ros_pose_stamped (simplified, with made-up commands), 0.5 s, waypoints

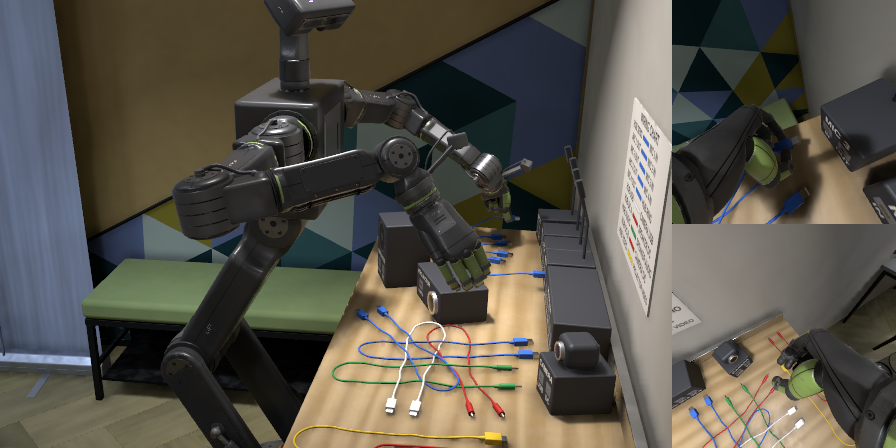R 417 -392 290, 29 46 -84, 60 -77 -21, 19, tips 15 30 125, 21 64 125, 4 64 125, -12 65 122, -27 67 109. L 489 523 49, 33 3 -94, 5 -100 -1, 5, tips 17 -32 107, 18 -58 110, 6 -45 62, -10 -44 56, -22 -43 50. Base. Camera 443 -1562 794, -20 92 -35, 98 21 0
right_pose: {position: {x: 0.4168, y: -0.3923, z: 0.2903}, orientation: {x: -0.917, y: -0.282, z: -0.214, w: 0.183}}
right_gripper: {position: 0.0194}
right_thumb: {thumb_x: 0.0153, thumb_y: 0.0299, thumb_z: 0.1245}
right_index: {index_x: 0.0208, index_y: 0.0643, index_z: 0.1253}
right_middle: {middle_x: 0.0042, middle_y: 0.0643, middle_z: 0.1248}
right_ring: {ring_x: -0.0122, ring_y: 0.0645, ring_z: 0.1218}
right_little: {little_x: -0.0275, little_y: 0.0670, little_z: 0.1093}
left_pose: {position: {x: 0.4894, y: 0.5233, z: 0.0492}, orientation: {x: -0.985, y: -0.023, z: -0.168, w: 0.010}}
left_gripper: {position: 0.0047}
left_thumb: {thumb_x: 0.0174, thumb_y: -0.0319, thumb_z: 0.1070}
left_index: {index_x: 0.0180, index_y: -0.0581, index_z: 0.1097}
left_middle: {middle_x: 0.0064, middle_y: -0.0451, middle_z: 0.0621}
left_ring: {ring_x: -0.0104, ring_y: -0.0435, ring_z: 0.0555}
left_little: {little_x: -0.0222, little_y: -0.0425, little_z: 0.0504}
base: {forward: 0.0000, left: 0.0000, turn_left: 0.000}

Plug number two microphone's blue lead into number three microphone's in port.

right_pose: {position: {x: 0.4170, y: -0.3925, z: 0.2900}, orientation: {x: -0.917, y: -0.282, z: -0.214, w: 0.184}}
right_gripper: {position: 0.0198}
right_thumb: {thumb_x: 0.0154, thumb_y: 0.0296, thumb_z: 0.1246}
right_index: {index_x: 0.0207, index_y: 0.0645, index_z: 0.1253}
right_middle: {middle_x: 0.0043, middle_y: 0.0645, middle_z: 0.1249}
right_ring: {ring_x: -0.0122, ring_y: 0.0651, ring_z: 0.1218}
right_little: {little_x: -0.0276, little_y: 0.0670, little_z: 0.1093}
left_pose: {position: {x: 0.4918, y: 0.5274, z: 0.0297}, orientation: {x: -0.985, y: -0.036, z: -0.167, w: 0.012}}
left_gripper: {position: 0.0000}
left_thumb: {thumb_x: 0.0154, thumb_y: -0.0359, thumb_z: 0.1030}
left_index: {index_x: 0.0201, index_y: -0.0466, index_z: 0.1032}
left_middle: {middle_x: 0.0064, middle_y: -0.0444, middle_z: 0.0629}
left_ring: {ring_x: -0.0107, ring_y: -0.0430, ring_z: 0.0553}
left_little: {little_x: -0.0218, little_y: -0.0425, little_z: 0.0503}
base: {forward: 0.0000, left: -0.0002, turn_left: 0.000}
